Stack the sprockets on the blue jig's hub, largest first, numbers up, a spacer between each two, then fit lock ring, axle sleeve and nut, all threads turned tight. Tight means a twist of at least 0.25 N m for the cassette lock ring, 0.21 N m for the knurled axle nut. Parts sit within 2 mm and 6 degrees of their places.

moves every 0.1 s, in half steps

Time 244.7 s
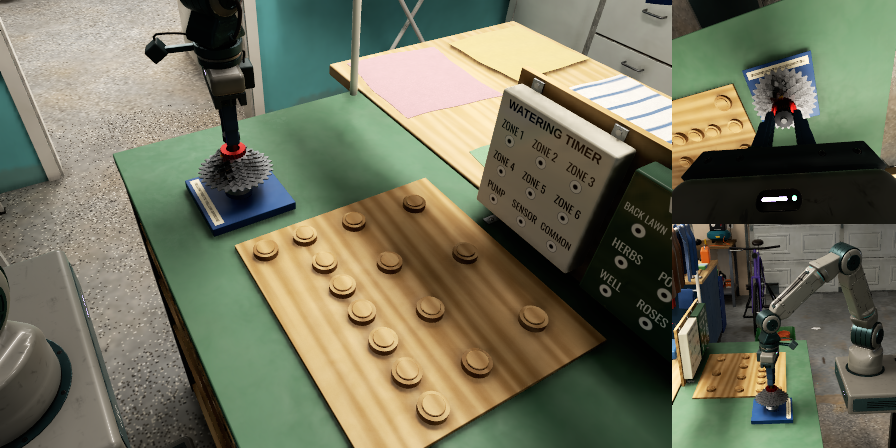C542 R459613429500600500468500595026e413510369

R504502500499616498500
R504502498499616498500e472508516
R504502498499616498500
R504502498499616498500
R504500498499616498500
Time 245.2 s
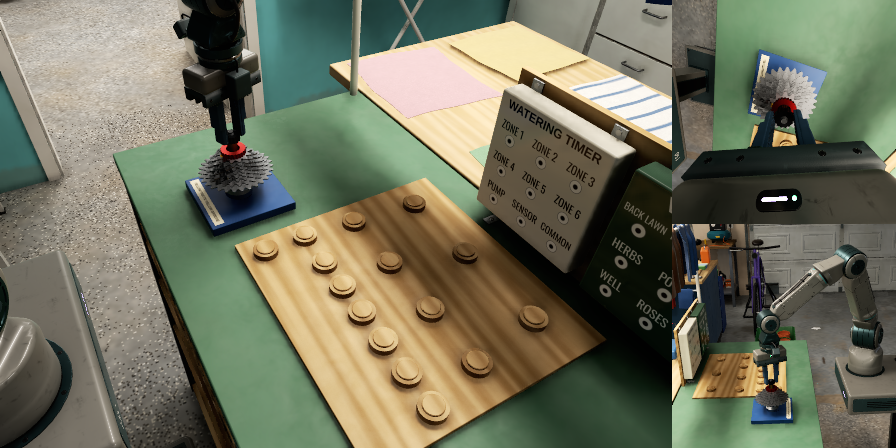C542 R459613429500600500571500570026e407511373

R504500498499618498500
R504500498499616498500
R504500498499606498500
R504500498499596498500e468512522
R504500498499582498500
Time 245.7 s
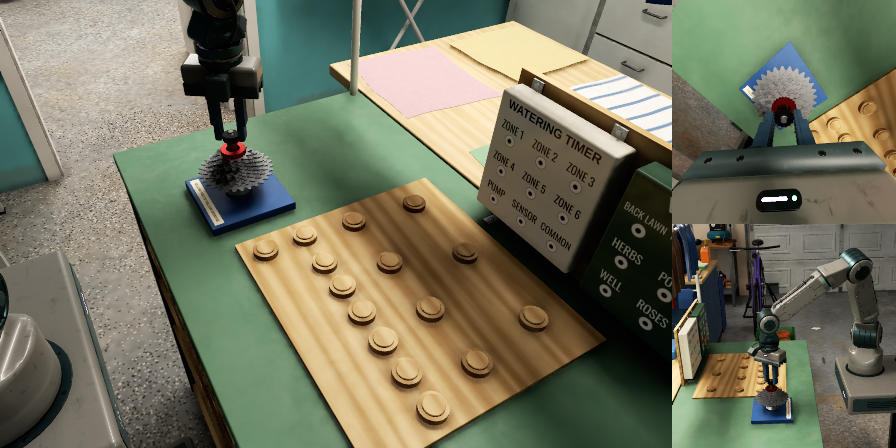C542 R459613429500600500599500483026e400514377

R504500498499572498500
R504500498499560498500
R504500498501550497500
R504500500501532497500
hold
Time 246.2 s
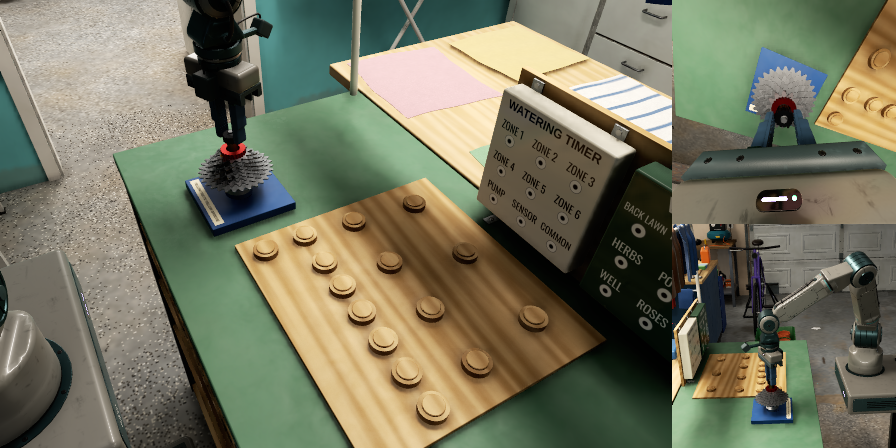C542 R459613429500600500581500441027e396516380

hold
hold
R504502498500512500500
R504502498500522500500e485512515
R504502498499526498500
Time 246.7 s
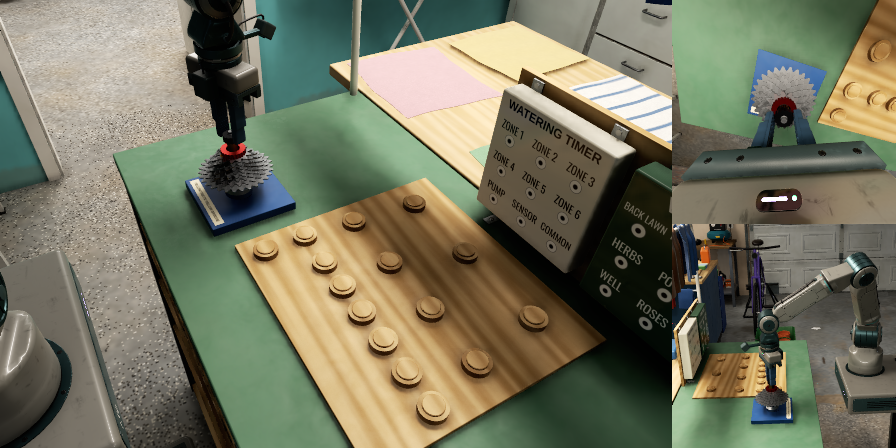C542 R459613429500600501576501434027e395517381

R504500498499520498500e479516518
R504500498499512498500
hold
hold
R503500497500500500510
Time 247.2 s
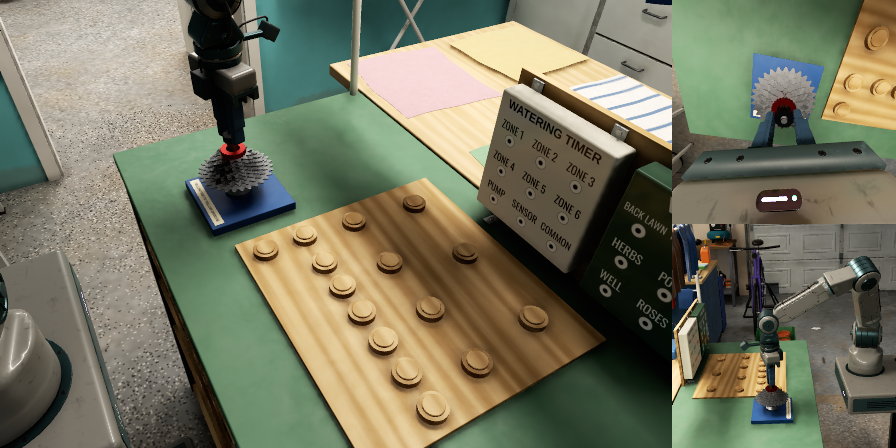C542 R459613429500600500569500427026e392519384

hold
hold
hold
R498500501498492501500
R500500500498458501500
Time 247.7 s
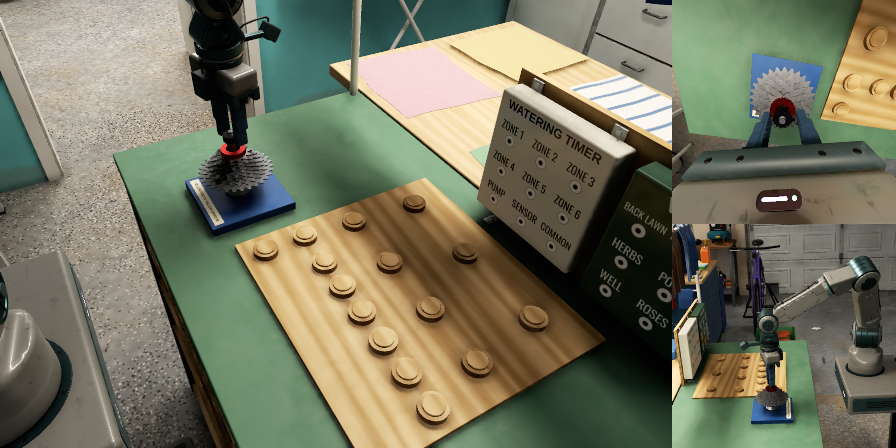C542 R459613429500600500570500428036e393519384

R500498500500420500500
R500498500500398500500
R500500500500400500500
R501502502500434500500
R500500500501472502464
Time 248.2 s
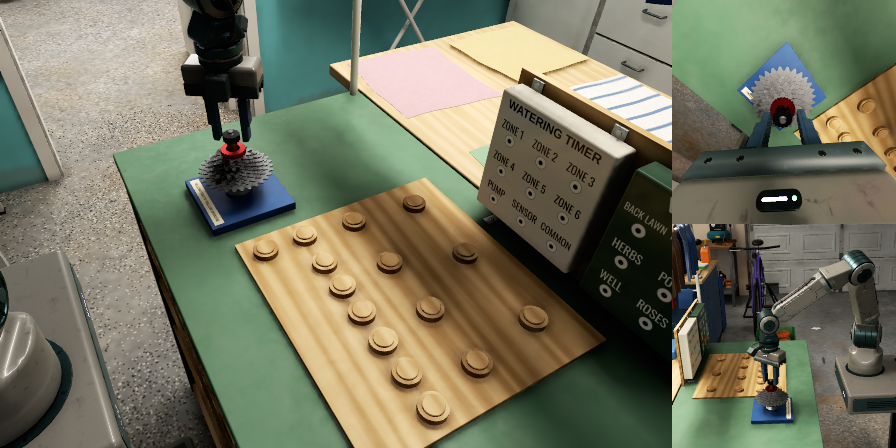C542 R459613429501600500599499489036e399515379

hold
R500500500500500500500
hold
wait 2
R502500499500514500500
R502500499500528500500
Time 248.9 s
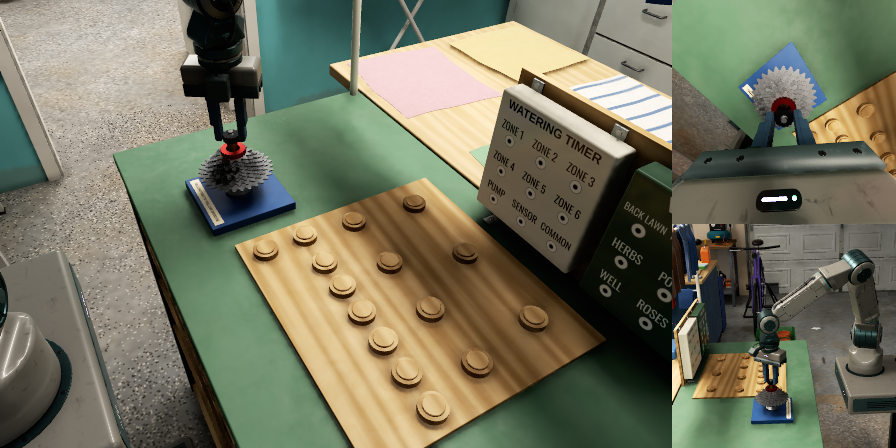C542 R459613429500600500600500493027e399514378

R503500501499532498500
R503500501499528498500
hold
R504500498502508499500
hold
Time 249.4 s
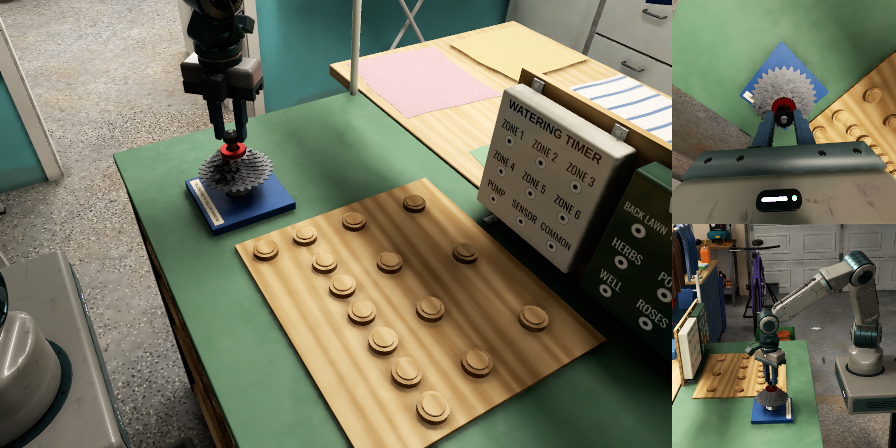C542 R459613429500600500597500476027e398515380

hold
R504500498499516498500
R504500498499528498500
R504500498500532500500
R504500500500526500500
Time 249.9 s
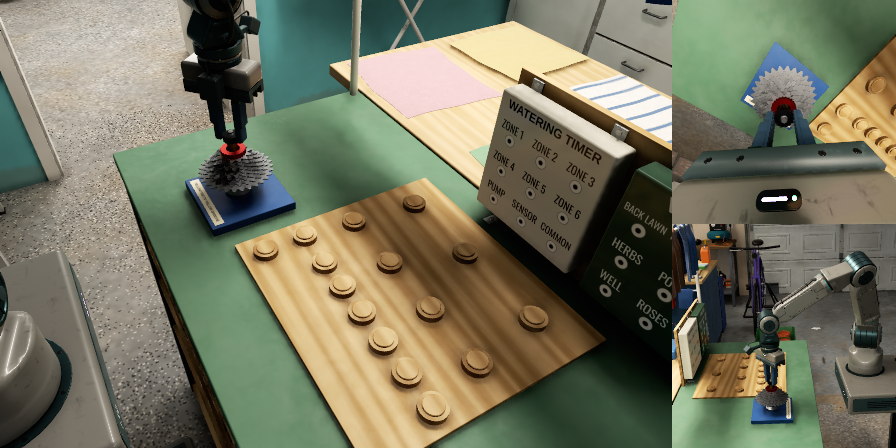C542 R459613429500600500593500463026e397516380

R504500498499518498500
hold
hold
R504500498500504500520
hold
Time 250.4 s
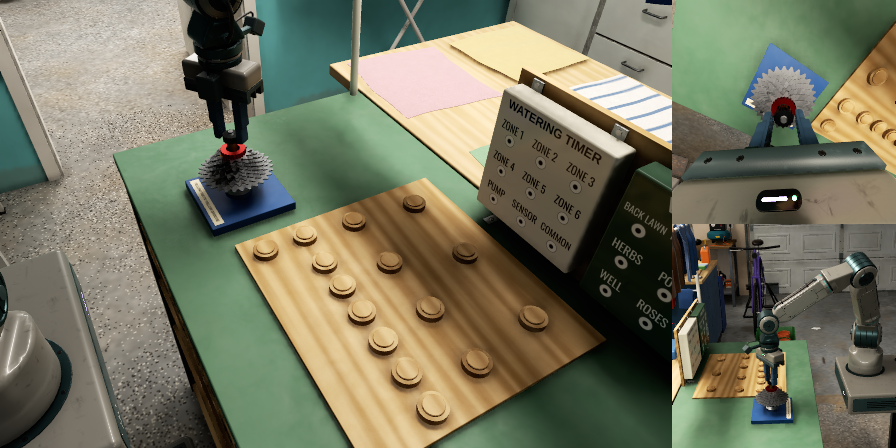C542 R459613429500600500590500457046e396516381

hold
hold
hold
R500500500
R500498500
R500482500
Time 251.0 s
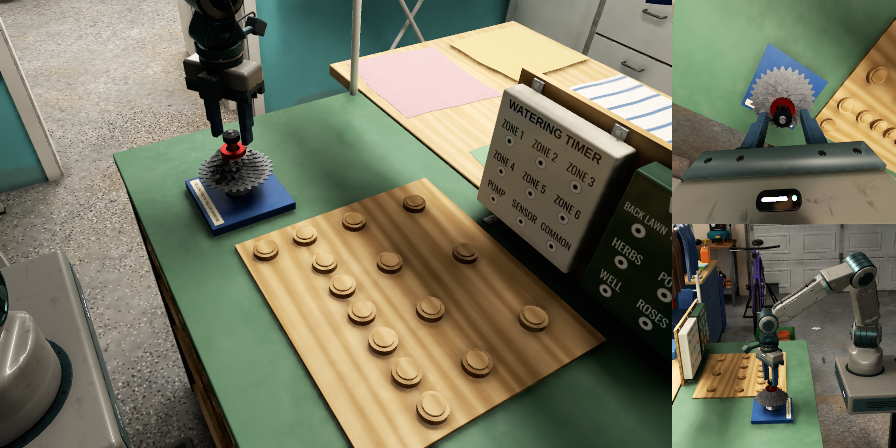C542 R459613429500600500590500456046e396516381

R500462500
R500432500
R502406499500500500540
R504388490500500500540e495472452
R509386475500500500540
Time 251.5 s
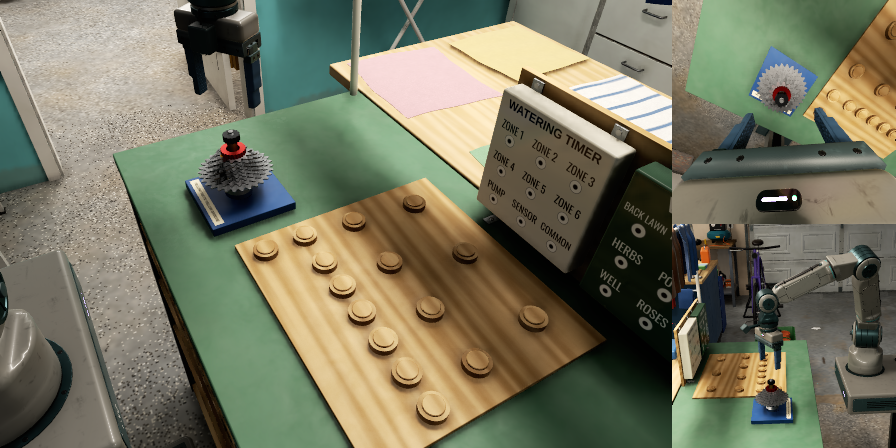C542 R460592427500600500590500456101e395511373

R515398452500500500524
R521416432
R521442428
R519462438
R512478458
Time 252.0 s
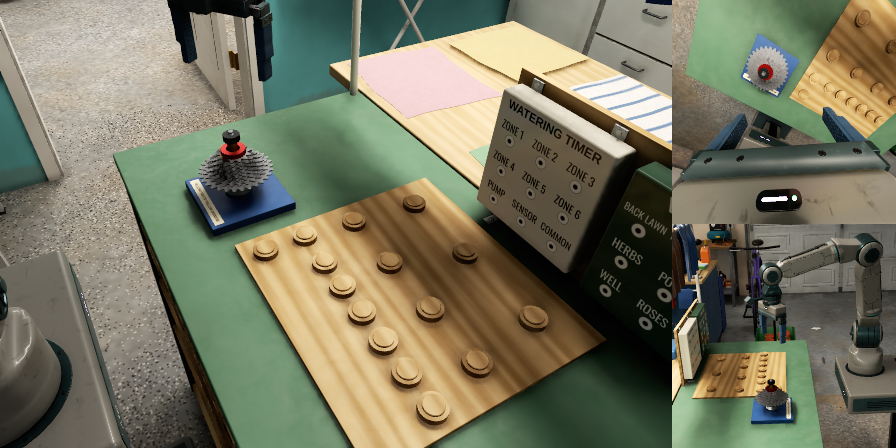C542 R464576413500600500590500456110e399504356

R509486475
R505492487
hold
hold
hold
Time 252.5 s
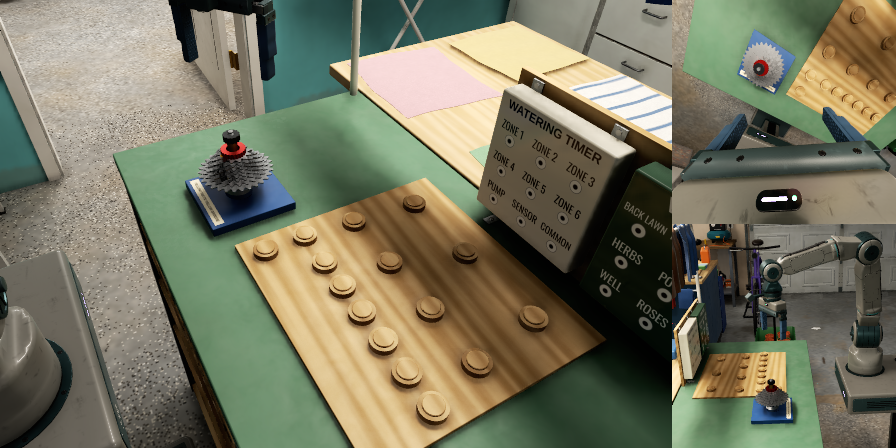C542 R465574410500600500590500456110e400502352

hold
hold
hold
hold
hold
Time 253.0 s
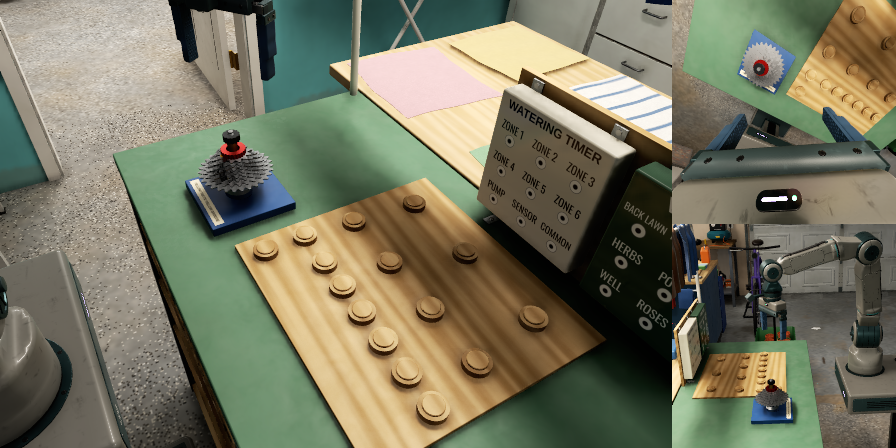C542 R465574410500600500590500456110e400502352

done
